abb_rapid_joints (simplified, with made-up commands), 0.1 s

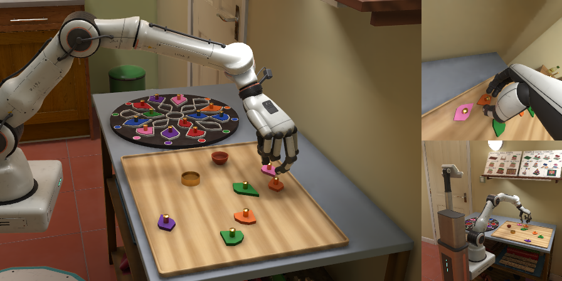R joints -2 36 71 -52 64 51, 804 -58 73, 0 1 -100, 64 -77 -1, 34, tips 21 39 177, 34 93 178, 9 94 178, -14 57 94, -30 56 85. Torso joints 359. Base. Camera 508 -1400 789, 8 90 -43, 100 -8 2
MoveAbsJ [-2.4,35.6,70.8,-52.3,64.2,51.1], v10, fine, tool0;
g_MoveTo 33.6;
Set_thumb [21.4,38.9,176.7];
Set_index [33.6,93.4,177.6];
Set_middle [8.5,94.3,178.3];
Set_ring [-14.1,57.3,93.7];
Set_little [-30.2,55.8,85.0];
Set_torso [359.5];
Set_base [0.0,0.0,0.0];

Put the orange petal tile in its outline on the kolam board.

MoveAbsJ [-1.2,36.3,70.6,-52.3,62.6,51.2], v150, fine, tool0;
g_MoveTo 33.4;
Set_thumb [21.6,39.0,176.7];
Set_index [33.6,93.6,177.7];
Set_middle [8.5,95.1,177.8];
Set_ring [-14.2,57.3,93.2];
Set_little [-29.8,55.9,85.1];
Set_base [0.0,-0.1,0.0];
